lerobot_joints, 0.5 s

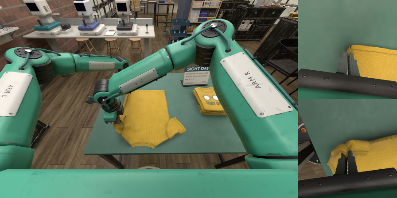R joints 107 -8 -109 101 -77 67 13, 398 162 104, 0 0 -100, 100 0 0, 3. L joints 98 24 -119 73 106 -67 44, 704 162 40, 0 -3 -100, 0 -100 3, 4. Torso joints 588. Base. Head 0 49. Camera 134 3 576, 66 0 -75, 0 -100 0
{"right_j1.pos": 106.7, "right_j2.pos": -7.7, "right_j3.pos": -109.0, "right_j4.pos": 100.6, "right_j5.pos": -76.7, "right_j6.pos": 66.9, "right_j7.pos": 12.9, "right_grip.pos": 3, "left_j1.pos": 97.5, "left_j2.pos": 23.5, "left_j3.pos": -119.0, "left_j4.pos": 72.9, "left_j5.pos": 106.4, "left_j6.pos": -66.5, "left_j7.pos": 44.3, "left_grip.pos": 4, "t1.pos": 588.2, "forward.pos": 0.0, "left.pos": 0.0, "turn_left.pos": 0.0, "pan.pos": 0.0, "tilt.pos": 48.6}

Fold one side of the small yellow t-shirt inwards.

{"right_j1.pos": 109.9, "right_j2.pos": 0.3, "right_j3.pos": -109.1, "right_j4.pos": 108.9, "right_j5.pos": -76.1, "right_j6.pos": 66.6, "right_j7.pos": 12.5, "right_grip.pos": 2, "left_j1.pos": 100.4, "left_j2.pos": 13.7, "left_j3.pos": -123.2, "left_j4.pos": 69.6, "left_j5.pos": 104.5, "left_j6.pos": -73.2, "left_j7.pos": 51.0, "left_grip.pos": 5, "t1.pos": 588.6, "forward.pos": 0.2, "left.pos": 0.0, "turn_left.pos": 0.0, "pan.pos": 0.0, "tilt.pos": 48.6}
